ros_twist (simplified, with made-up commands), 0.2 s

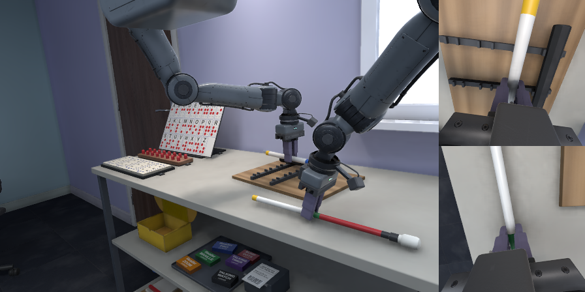R 187 -228 20, 0 28 -96, 100 -1 0, 14. L 451 -14 70, 0 0 -100, 98 -21 0, 16. Base. Camera -459 -585 358, 69 70 -21, 70 -71 -8

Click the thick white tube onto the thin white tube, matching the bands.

right_twist: {linear: {x: 0.000, y: 0.000, z: 0.000}, angular: {x: 0.00, y: 0.00, z: 0.00}}
right_gripper: {position: 0.000}
left_twist: {linear: {x: -0.090, y: 0.047, z: 0.039}, angular: {x: -0.05, y: 0.02, z: -1.04}}
left_gripper: {position: 0.000}
cmd_vel: {linear: {x: 0.000, y: 0.000}, angular: {z: 0.00}}
